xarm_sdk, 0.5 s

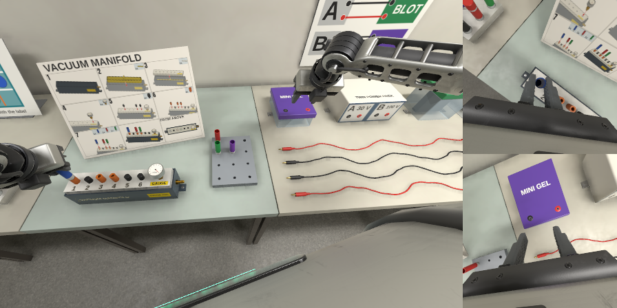R 498 -388 165, 43 -16 -89, -35 -94 0, 50. L 467 306 145, 51 11 -86, 20 -98 -1, 17. Base. Head -18 54. Camera 109 -23 538, 56 -18 -81, -31 -95 0
right.set_servo_cartesian([498.0, -387.6, 164.8, -179.9, -27.3, -20.3])
right.set_gripper_position(384)
left.set_servo_cartesian([467.5, 305.6, 145.4, -179.5, -31.2, 11.1])
left.set_gripper_position(131)
base.move(0.0, 0.0, 0.0)
head.move(-18.0, 54.0)

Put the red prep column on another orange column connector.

right.set_servo_cartesian([498.1, -387.3, 164.7, -179.9, -27.3, -20.3])
left.set_servo_cartesian([467.4, 305.6, 149.8, -179.5, -31.2, 11.1])
left.set_gripper_position(247)
base.move(0.1, 0.0, 0.0)
